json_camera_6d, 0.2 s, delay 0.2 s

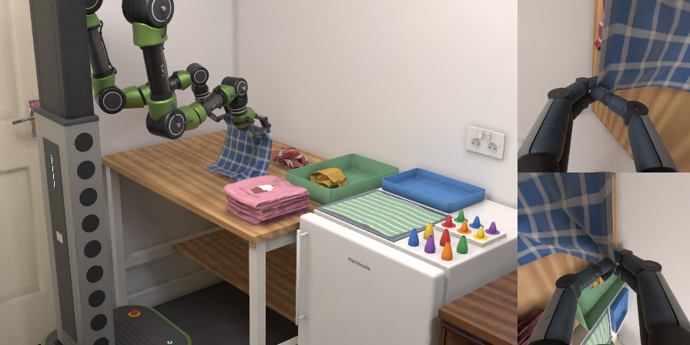R 19 -151 2760, 63 41 66, 47 -88 10, 0, tips 0 4 141, 12 11 146, -12 12 146. L -128 -223 2941, 63 41 66, -47 88 -9, 0, tips 0 -9 139, 12 -11 148, -12 -11 147. Base. Camera 956, 0 -94 -33
{"right": {"position": [0.019, -0.151, 2.760], "rotation": [-0.619, -0.254, 0.743, 0.473, -0.876, 0.095], "gripper": 0.000, "thumb": [0.000, 0.004, 0.141], "index": [0.012, 0.011, 0.146], "middle": [-0.012, 0.012, 0.146]}, "left": {"position": [-0.128, -0.223, 2.941], "rotation": [0.619, 0.257, -0.742, -0.473, 0.877, -0.091], "gripper": 0.000, "thumb": [0.000, -0.009, 0.139], "index": [0.012, -0.011, 0.148], "middle": [-0.012, -0.011, 0.147]}, "base": [0.000, 0.000, 0.000]}

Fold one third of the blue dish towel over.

{"right": {"position": [0.037, -0.083, 2.797], "rotation": [-0.611, -0.260, 0.747, 0.521, -0.843, 0.133], "gripper": 0.000, "thumb": [0.000, 0.025, 0.125], "index": [0.012, -0.014, 0.133], "middle": [-0.012, -0.013, 0.133]}, "left": {"position": [-0.113, -0.152, 2.980], "rotation": [0.622, 0.253, -0.741, -0.511, 0.848, -0.139], "gripper": 0.000, "thumb": [0.000, -0.027, 0.125], "index": [0.012, 0.015, 0.132], "middle": [-0.012, 0.016, 0.132]}, "base": [0.000, 0.000, 0.000]}
